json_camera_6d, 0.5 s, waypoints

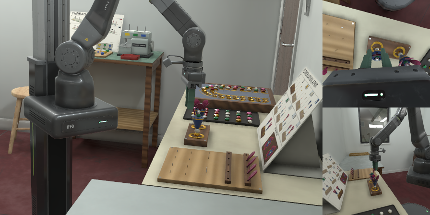R 97 -10 1585, -6 96 27, -16 -28 95, 23. Base. Camera 538, 6 -96 -27
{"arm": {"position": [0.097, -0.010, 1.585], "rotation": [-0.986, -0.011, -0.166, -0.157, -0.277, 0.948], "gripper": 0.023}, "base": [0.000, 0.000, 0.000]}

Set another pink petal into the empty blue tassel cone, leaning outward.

{"arm": {"position": [0.097, 0.001, 1.589], "rotation": [-0.986, -0.012, -0.167, -0.157, -0.277, 0.948], "gripper": 0.018}, "base": [0.000, 0.000, 0.000]}
